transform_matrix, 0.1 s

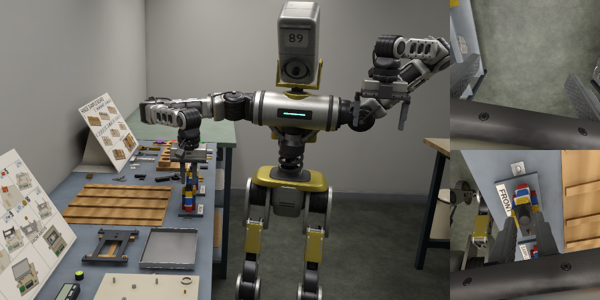R 326 -309 118, -14 -3 -99, 22 -98 0, 23. L 326 238 351, 0 0 -100, 0 100 0, 110. Base. Camera 1494 40 595, -94 -19 -29, -21 98 4
right matrix: 0.965 0.220 -0.141 0.326 0.217 -0.976 -0.032 -0.309 -0.144 0.000 -0.990 0.118; gripper: 0.023
left matrix: -1.000 0.000 0.000 0.326 0.000 1.000 0.000 0.238 0.000 0.000 -1.000 0.351; gripper: 0.110
base: 0.000 0.000 0.000

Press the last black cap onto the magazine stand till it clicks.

right matrix: 0.973 0.220 -0.064 0.327 0.219 -0.976 -0.014 -0.309 -0.066 -0.001 -0.998 0.128
